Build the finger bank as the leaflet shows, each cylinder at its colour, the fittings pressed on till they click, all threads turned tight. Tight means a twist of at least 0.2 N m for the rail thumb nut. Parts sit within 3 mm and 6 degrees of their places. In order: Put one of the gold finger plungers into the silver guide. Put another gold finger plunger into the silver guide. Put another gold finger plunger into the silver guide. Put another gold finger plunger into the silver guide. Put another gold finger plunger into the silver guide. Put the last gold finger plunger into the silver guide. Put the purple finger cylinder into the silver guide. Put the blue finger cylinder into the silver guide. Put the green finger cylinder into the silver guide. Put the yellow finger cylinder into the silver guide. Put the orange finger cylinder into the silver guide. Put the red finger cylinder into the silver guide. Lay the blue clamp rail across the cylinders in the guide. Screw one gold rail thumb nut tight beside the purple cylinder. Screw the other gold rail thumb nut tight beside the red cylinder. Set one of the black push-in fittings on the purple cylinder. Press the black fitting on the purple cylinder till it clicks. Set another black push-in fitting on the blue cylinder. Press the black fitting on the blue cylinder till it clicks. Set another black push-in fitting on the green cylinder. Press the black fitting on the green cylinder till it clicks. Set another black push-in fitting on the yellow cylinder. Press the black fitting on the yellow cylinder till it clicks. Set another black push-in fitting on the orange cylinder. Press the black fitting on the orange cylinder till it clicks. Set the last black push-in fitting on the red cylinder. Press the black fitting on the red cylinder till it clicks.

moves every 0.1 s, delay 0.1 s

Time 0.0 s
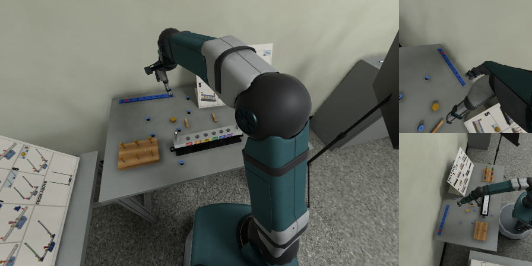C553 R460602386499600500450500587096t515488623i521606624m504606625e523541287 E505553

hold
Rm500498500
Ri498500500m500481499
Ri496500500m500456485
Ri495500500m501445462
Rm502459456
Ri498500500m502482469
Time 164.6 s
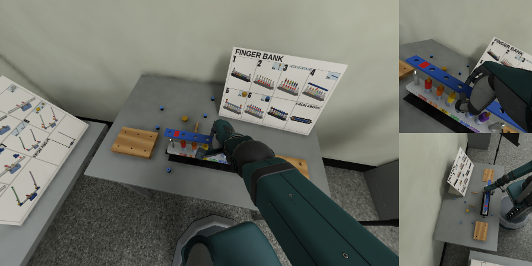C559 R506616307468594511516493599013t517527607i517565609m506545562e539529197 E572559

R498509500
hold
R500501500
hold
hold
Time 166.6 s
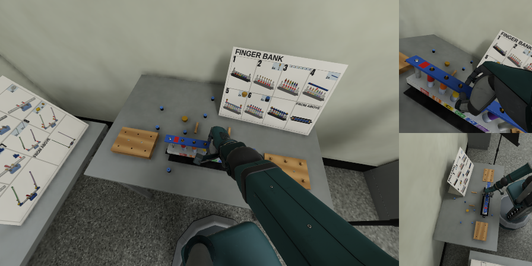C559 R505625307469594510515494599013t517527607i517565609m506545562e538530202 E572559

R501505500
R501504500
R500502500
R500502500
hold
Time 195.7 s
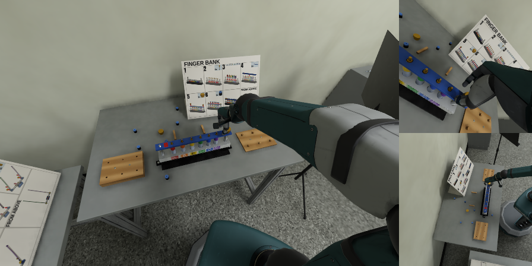C550 R523623351500600500481500598013t518528624i515568625m506543574e547533244 E522550

R528500486500506500500t498498501
R527501497499506500500t497497500
R523501507499505500500t498498500i499484498
R507501518i501483498
R492501525500499500500i500494499
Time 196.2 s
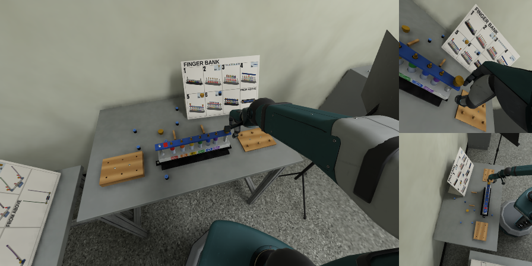C550 R532622352500600500489500599016t515525624i515568625m506543574e548533244 E522550

R480501522500495500500i500500501
R472500514500493500500i500503501
R473499501500494500500t504504500
R479500490501496500500t512512500
R494500482t512518500
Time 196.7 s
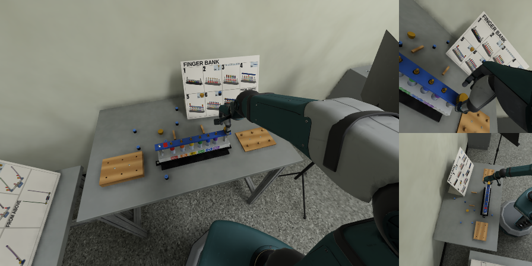C550 R521623356500600500480500598022t513519625i516569626m506543574e547533249 E522550

R511500476500502500500t504509499
R522499479500505500500t499501500
R527500486500507500500
R527501498499507500500
R524501507499505500500t499498500i499484498
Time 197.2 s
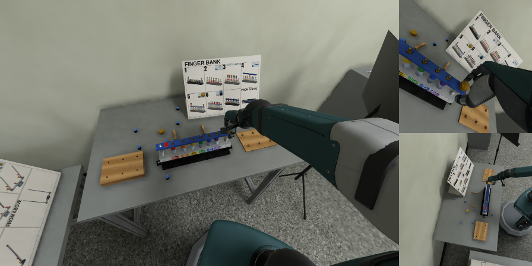C550 R530622348499600501488499599021t516526624i515581627m506543574e548533240 E522550

R508501517i500483498
R491501525499498499500i500494499
R479501522500495500500i499500500
R472500514500494500500i500503500
R473499501501494500500t504505500
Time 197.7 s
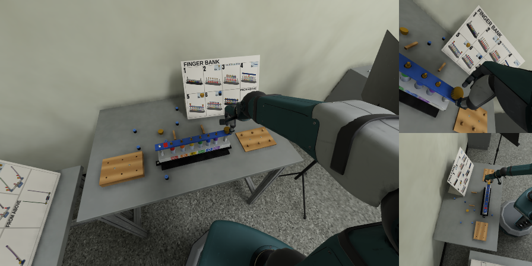C550 R525623357500600499484501599026t506514624i515567625m506543574e546534251 E522550

R480500491501496500500t511512500
R494500482t513518499
R511500476500502501500t505510499
R522499479500505500500t500501500
R528500487500507500500t498498500
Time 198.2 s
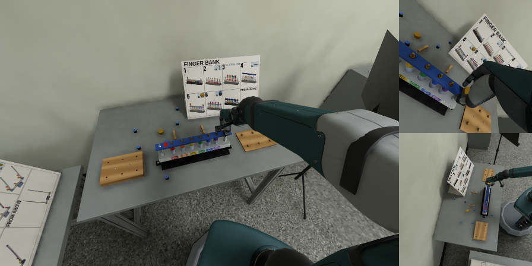C550 R525623349500600501483499599016t518528624i517574626m506543574e548533242 E522550

R528501498499506500500
R526501507499506500500i498486499
R510501517499502500500t499499500i499482498
R492500525500499499500i499493499
R479501522500495500500i499500500
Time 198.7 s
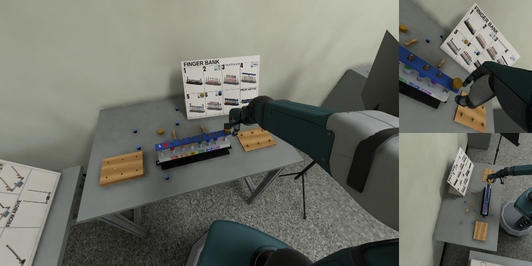C550 R531623354500600500488500599014t515525624i515566625m506543574e548533247 E522550

R472500514500494500500
R473500501501494500500i500502501
R479500490501495500500t513512500
R493499482501499501500t517518500
R511500477500502501500
